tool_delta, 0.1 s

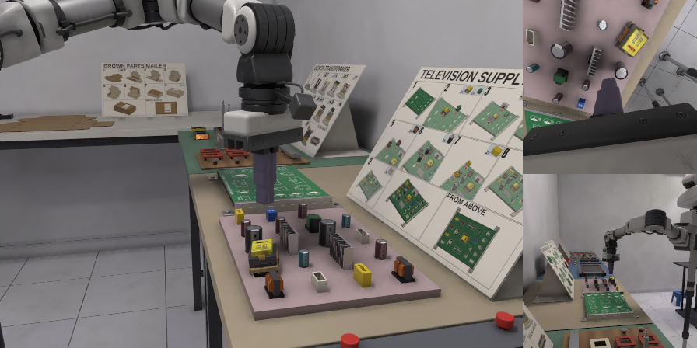R 5 186 598, 0 100 0, -70 0 -72, 0. Base. Camera 279, 0 25 97, 100 0 0

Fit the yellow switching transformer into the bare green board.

R510512511502501520540 B500500500
